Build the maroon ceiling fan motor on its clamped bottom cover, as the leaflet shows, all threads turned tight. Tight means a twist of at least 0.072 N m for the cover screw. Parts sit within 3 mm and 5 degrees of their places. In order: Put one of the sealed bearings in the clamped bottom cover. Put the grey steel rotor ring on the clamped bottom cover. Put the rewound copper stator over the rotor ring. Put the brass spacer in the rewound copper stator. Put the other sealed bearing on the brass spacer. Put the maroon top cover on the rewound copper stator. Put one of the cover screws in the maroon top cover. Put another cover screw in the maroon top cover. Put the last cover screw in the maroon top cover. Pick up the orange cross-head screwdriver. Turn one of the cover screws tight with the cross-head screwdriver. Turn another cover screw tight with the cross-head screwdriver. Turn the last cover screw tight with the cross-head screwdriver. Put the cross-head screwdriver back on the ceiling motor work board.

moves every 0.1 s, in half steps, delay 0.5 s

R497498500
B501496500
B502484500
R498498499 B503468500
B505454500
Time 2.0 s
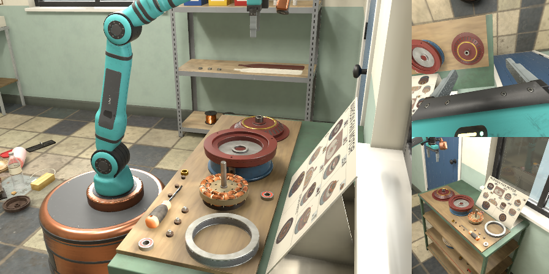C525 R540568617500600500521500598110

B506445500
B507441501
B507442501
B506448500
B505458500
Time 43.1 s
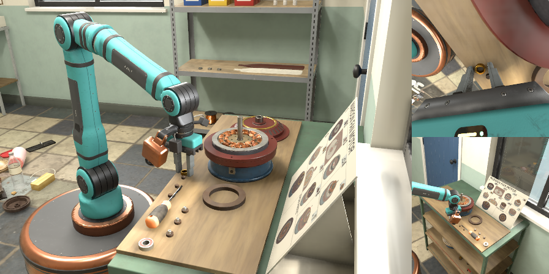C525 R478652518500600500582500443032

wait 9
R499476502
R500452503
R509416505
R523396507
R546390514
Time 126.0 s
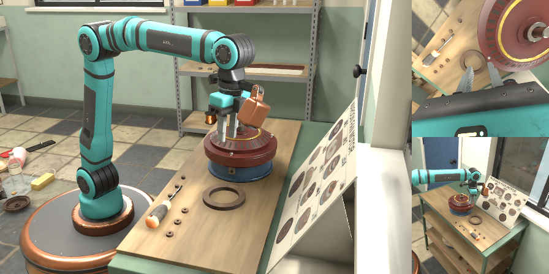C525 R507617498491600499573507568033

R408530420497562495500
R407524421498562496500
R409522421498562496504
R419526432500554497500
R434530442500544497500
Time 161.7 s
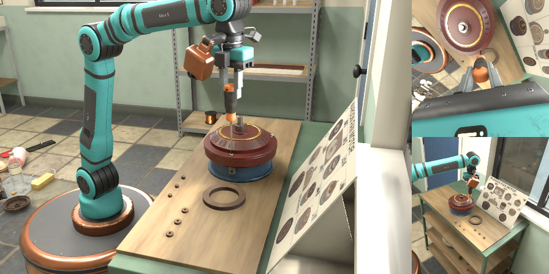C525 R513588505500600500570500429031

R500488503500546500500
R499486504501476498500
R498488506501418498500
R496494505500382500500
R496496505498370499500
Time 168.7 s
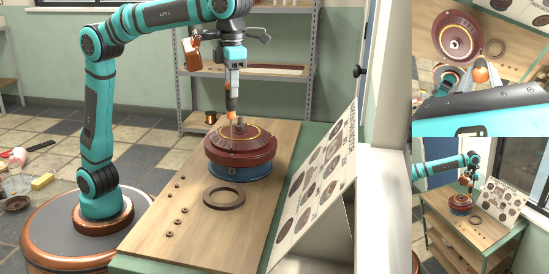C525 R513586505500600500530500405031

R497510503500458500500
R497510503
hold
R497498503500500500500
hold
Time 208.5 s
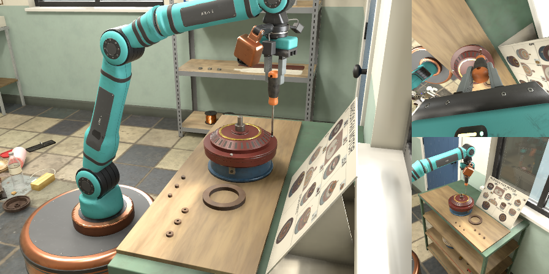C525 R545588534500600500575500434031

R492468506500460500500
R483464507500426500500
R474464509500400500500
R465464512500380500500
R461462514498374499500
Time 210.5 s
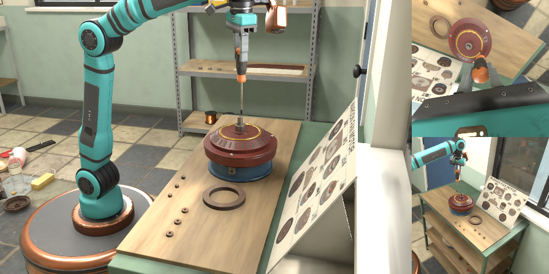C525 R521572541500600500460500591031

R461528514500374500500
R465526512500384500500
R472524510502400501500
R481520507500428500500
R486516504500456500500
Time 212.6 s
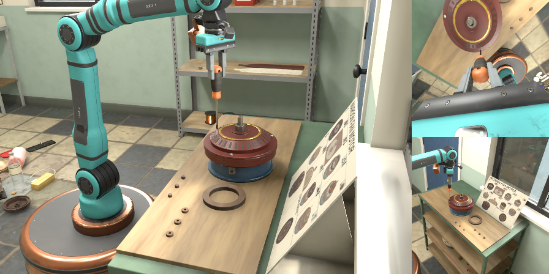C525 R504587546500600500421500439031

R497504500502546501500
R496504502500590500500
R496504502500624500500
R494504500500632500500
R494502500501634498500
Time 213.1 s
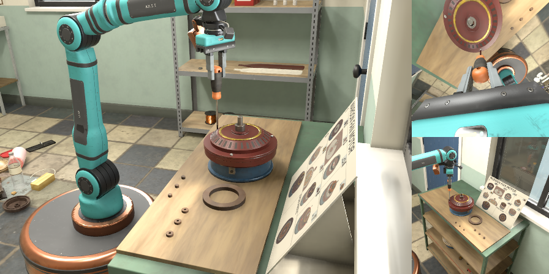C525 R504587546500600500421500439031

R494502500501634498500
R496502502500632500500
R497502503500632500500
R497502503500634500500
R496502505500634500500
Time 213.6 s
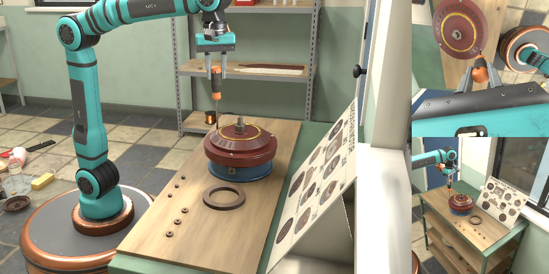C525 R504587546500600499400500506031

R496502505500634500500
R496502505500634500500
R497502503500634500500
R499502504500634500500
R499502504500632500500
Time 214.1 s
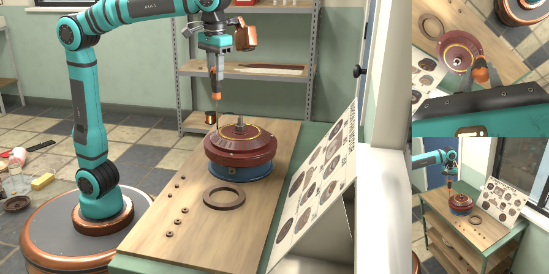C525 R503587546500600500452500588031

R499502504499632502500
R499502504499632502500
R500502503499634502500
R500502503499634502500
R502502501500634500500
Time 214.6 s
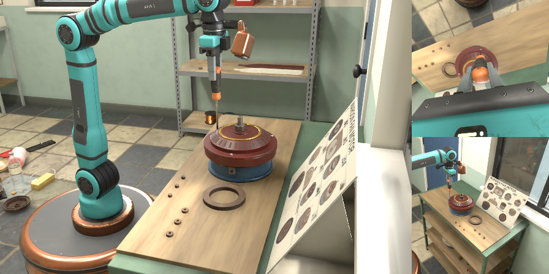C525 R503587547500600500549500587031

R502502501500634500500
R500502500502634501500
R500502500500634503500
R500502500500634503500
R500502500500634503500
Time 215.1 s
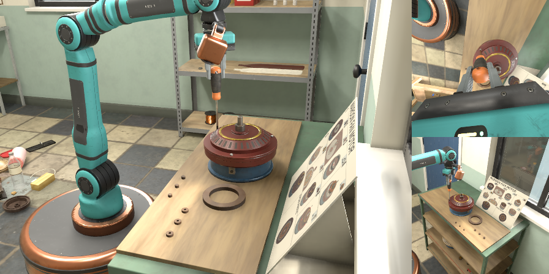C525 R503587547500600500600500505031

R500502500502632501500
R498502499502632501500
R498496499502600501500
R499490502502556501500
R497488503500488500500
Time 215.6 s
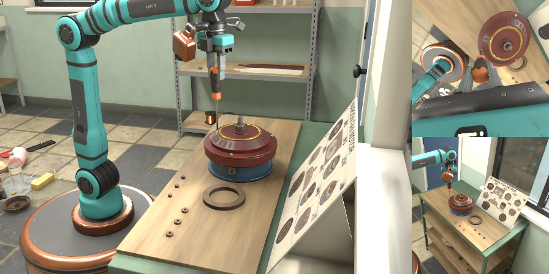C525 R504587547500600500557500418031

R496488505500428500500
R496492505500388500500
R497496503500372500500
R497498503500368500500
R495498503498368499500
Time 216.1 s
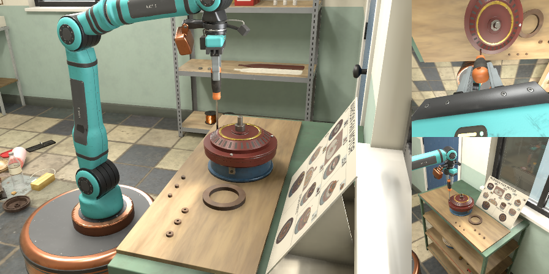C525 R504587547500600500487500401031

R495496503498366499500
R495496503498366499500
R496496502500366500500
R496498502500368500500
R497498500500368500500
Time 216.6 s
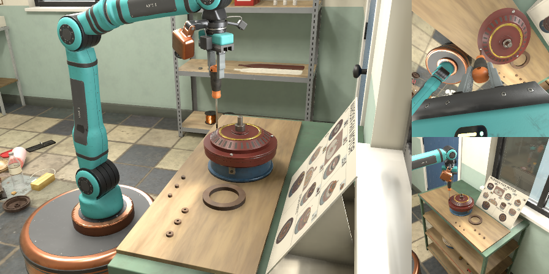C525 R504586547500600501566501425031

R496498499498366499500
R496496499498366499500
R496496499501366498500
R497496500500368500500
R498498499500366500500
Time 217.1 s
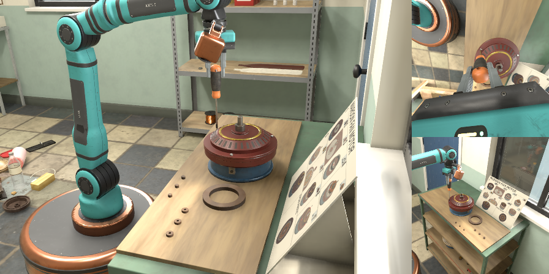C525 R503586547499600500599501517031

R497498500500366500500
R497498500501366498500
R498498499501368498500
R500496500500368500500
R500496500500366500500
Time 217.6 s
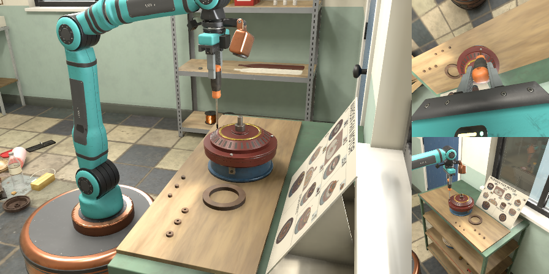C525 R503586547500600499538501593031

R500496500500366500500
R500498500500366500500
R500502500500396500500
R499510502500438500500
R499510502
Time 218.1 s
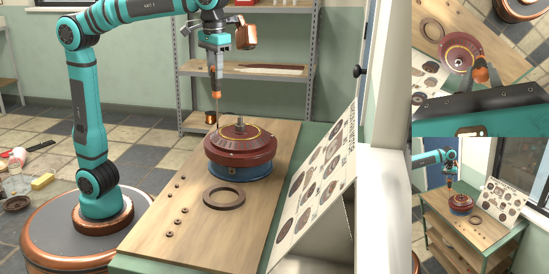C525 R503586546501600500441501581031

R499506502
hold
hold
R499502502500546500500
R497502503500592500500
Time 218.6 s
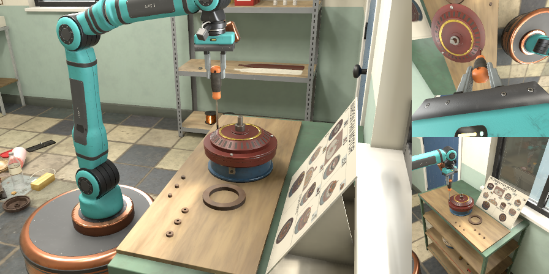C525 R503587546500600500401500516031

R496502502500626500500
R496502502500634500500
R496502502500636500500
R496502505500636500500
R496502505500636500500
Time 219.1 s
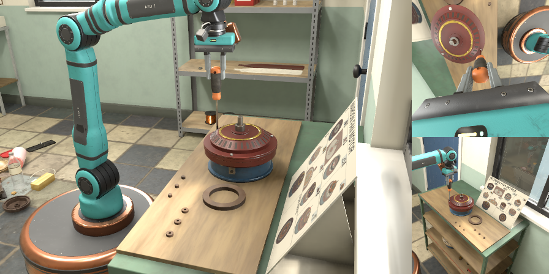C525 R503587546500600500404500528031

R498502506500636500500
R499502504500636500500
R499502504499636502500
R499502504499636502500
R499502504500636500500
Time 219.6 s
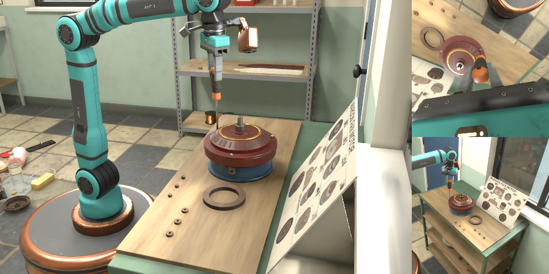C525 R503587546500600500472500596031

R500502503500636500500
R500502503502636501500
R502502501500636503500
R502502501500636503500
R500502503500636503500
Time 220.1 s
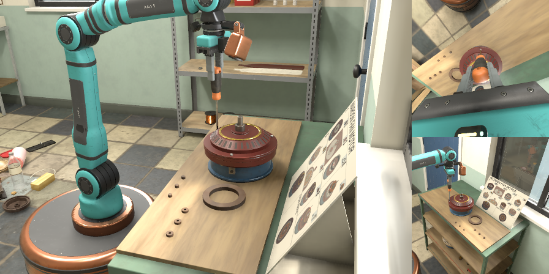C525 R503587547500600500567500574031

R500502503500636503500
R500502503502634501500
R500502500502634501500
R500502500502636501500
R500502500502636501500
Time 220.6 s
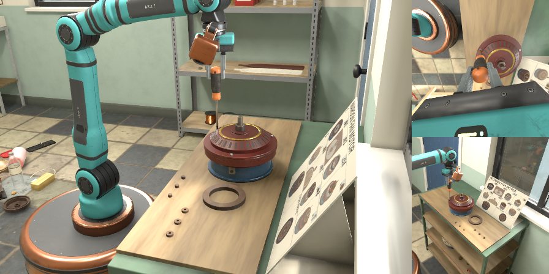C525 R503587547500600500598500482031

R500500500502632501500
R500494500502594501500
R499488502502546501500
R497486503502476501500
R496490505500418500500
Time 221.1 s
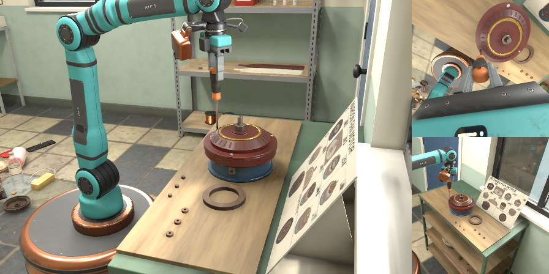C525 R504587547501600500536500407031

R497494503500382500500
R497496503498370499500
R496496505498368499500
R495498503498366499500
R495498503500366500500
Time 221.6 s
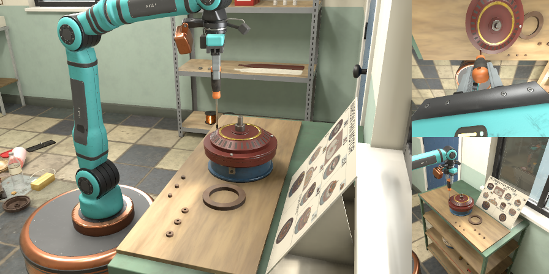C525 R504586547500600501498501400031

R496498502500366500500
R496498502500368500500
R496496502498368499500
R494496500498368499500
R494496500500366500500
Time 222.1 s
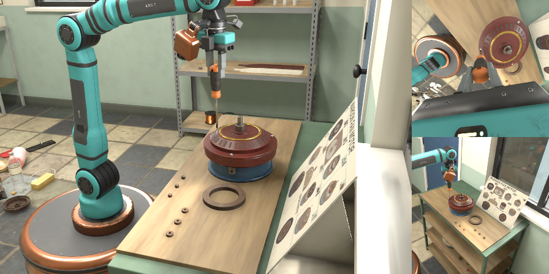C525 R504586547500600500582500443031

R496498499500366500500
R497498500500366500500
R498498499501366498500
R497496500500366500500
R498496499500366500500
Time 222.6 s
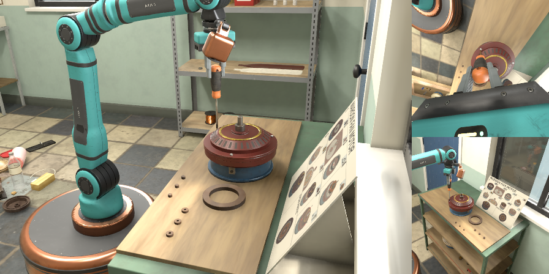C525 R503586547500600499592500540031

R498496499500368500500
R498498499500368500500
R500498500500366500500
R500498500500366500500
R500496500502366501500
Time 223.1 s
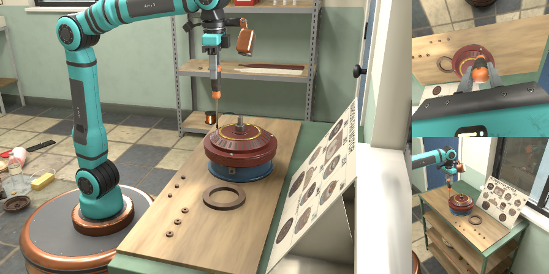C525 R503586547500600499514501599031

R500498500502370501500
R502504501502404501500
R499510502500448500500
R499510502500482500500
hold
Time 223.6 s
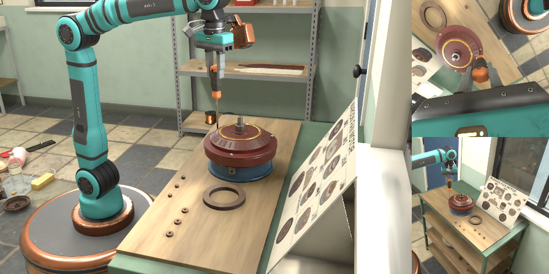C525 R503586546500600499423501564031

hold
hold
R499500502500546500500
R496500502500592500500
R496500502500626500500
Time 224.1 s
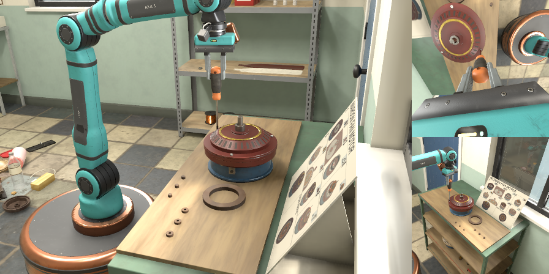C525 R503587546500600500401500515031

R495500503500634500500
R495500503500636500500
R496500505500636500500
R496500505500636500500
R499500504499636502500
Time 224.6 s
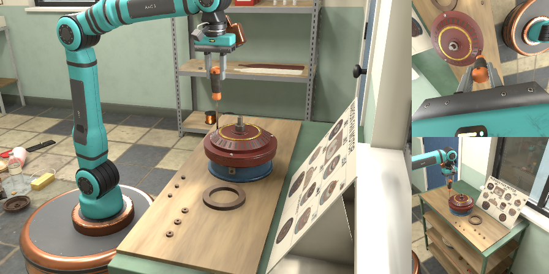C525 R503587546500600500411500545031

R499500504499636502500
R499500504500636500500
R497500503500636500500
R499500504500636500500
R500500503500634503500
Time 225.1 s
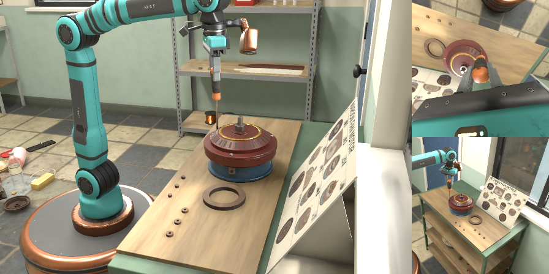C525 R503587546500600500492500600031

R502500504500634503500
R500500503500636503500
R500500503500636500500
R500500503500636500500
R502500501502636501500
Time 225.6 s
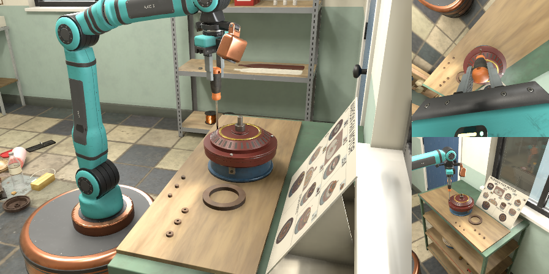C525 R503587547501600500581500559031

R502500501502636501500
R500500500502636501500
R500500500502634501500
R500500500502634501500
R500500500502630501500
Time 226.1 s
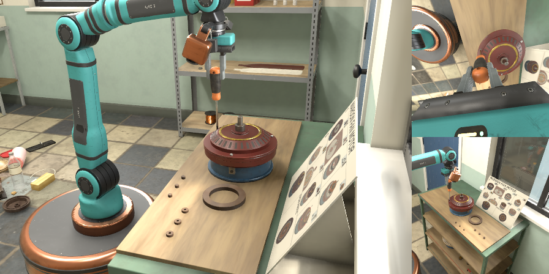C525 R503587547501600500593499462031

R499494502502594501500
R499488502500546500500
R497486503500476500500
R497488503500418500500
R496494505500382500500
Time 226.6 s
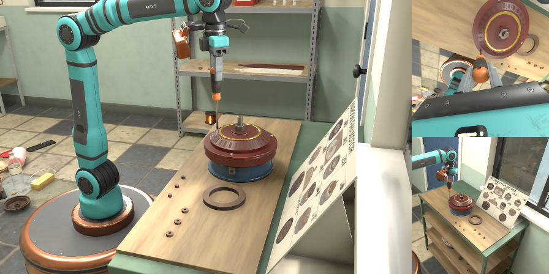C525 R504587547500600500517500401031

R497496503500370500500
R496498505500368500500
R495498503500368500500
R495498503498366499500
R496496502498366499500
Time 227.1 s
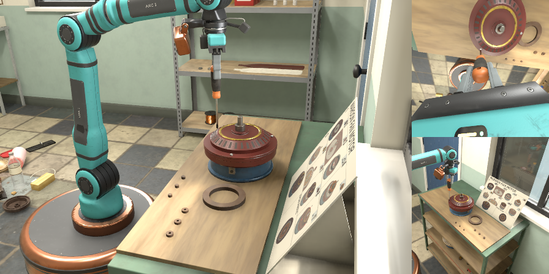C525 R504586547500600500516500401031

R496496502498366499500
R496496502500366500500
R496498502500366500500
R496498499500366500500
R496498499500368500500
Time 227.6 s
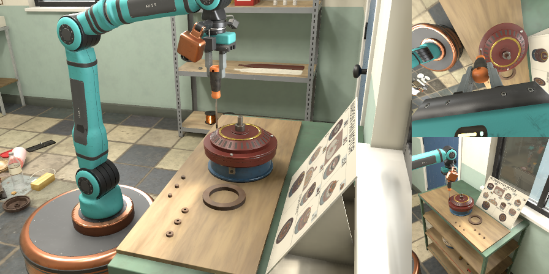C525 R503586547500600500592500461031

R496496499500368500500
R497496500501368498500
R498496499501366498500
R498498499501366498500
R498498499500366500500
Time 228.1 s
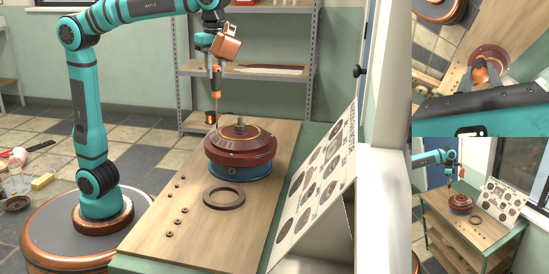C525 R503586547499600500581501558031

R498498499500366500500
R500496500500366500500
R500496500500368500500
R500496500500368500500
R500498500500370500500
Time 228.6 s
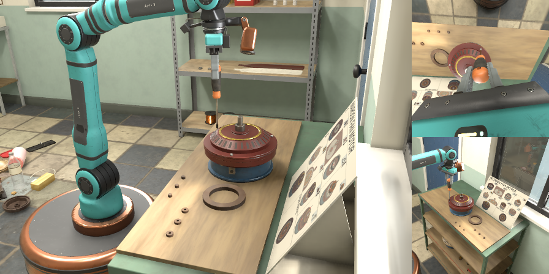C525 R503586546500600500494500600031

R500504500500402500500
R499510502502446501500
R499510502
hold
hold
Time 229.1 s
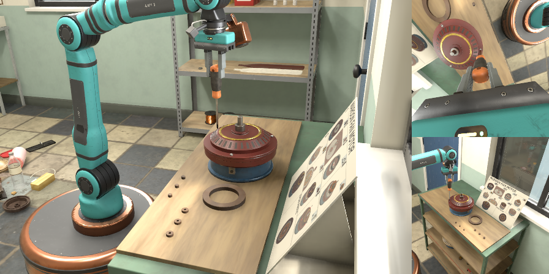C525 R503586546500600500412500547031

R497500503500546500500
R496500502500592500500
R495500503500626500500
R495500503500634500500
R496500505500634500500
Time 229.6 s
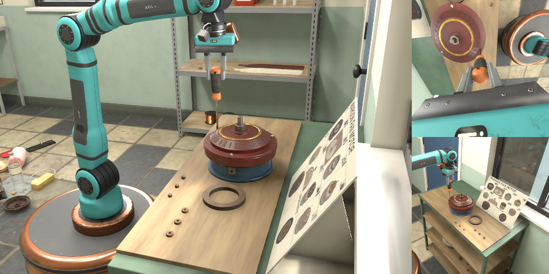C525 R504587546500600500401500515031

R496500505500634500500
R497500503500636500500
R497500503500636500500
R499500504499636502500
R499500504499636502500
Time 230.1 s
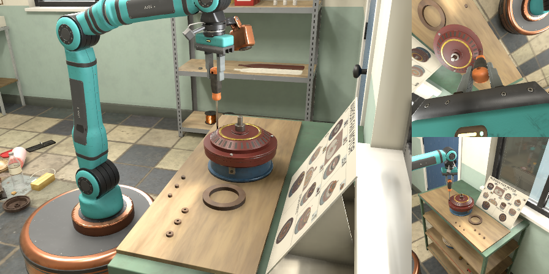C525 R503587546500600500436500577031

R499500504499636502500
R499500504500636500500
R499500504500634500500
R500500503500634503500
R500500503500634503500
